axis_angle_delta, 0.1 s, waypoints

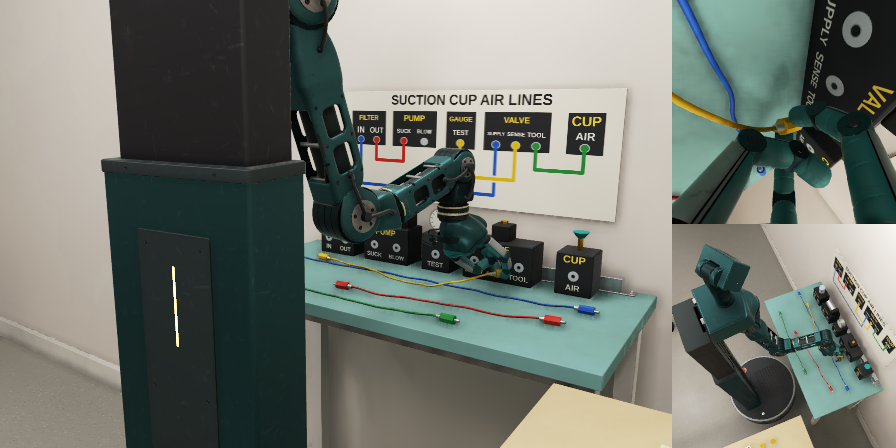R 490 -199 35, 49 -46 -74, 53 -52 68, 23, tips 0 29 105, 12 7 150, -14 8 151. Base. Camera -672 -518 376, 84 50 -20, 51 -86 0

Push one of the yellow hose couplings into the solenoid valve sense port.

position: -1.3 0.5 2.9; rotation: -0.23 -0.28 0.93 7.0; gripper: 0.8; thumb: 0.0 0.0 0.1; index: -1.6 -1.0 -1.0; middle: 1.7 -1.0 -1.1
base: 0.0 0.0 -0.1
